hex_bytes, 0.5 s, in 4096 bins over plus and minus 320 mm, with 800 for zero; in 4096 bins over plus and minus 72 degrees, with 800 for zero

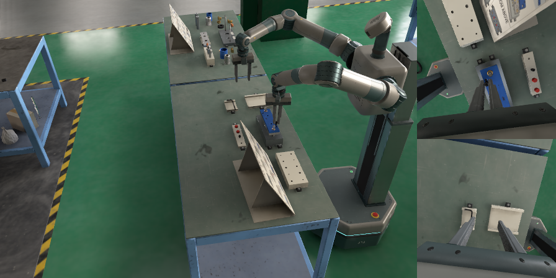R 152 1196 2050, 0 100 0, 99 0 13, 67. L 307 1226 1638, 0 100 0, -100 0 5, 12. Base. Camera 1360, -3 63 78, 100 5 0

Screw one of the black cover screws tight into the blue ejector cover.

8008008008008008007A58037FE843800800800FFF800800800
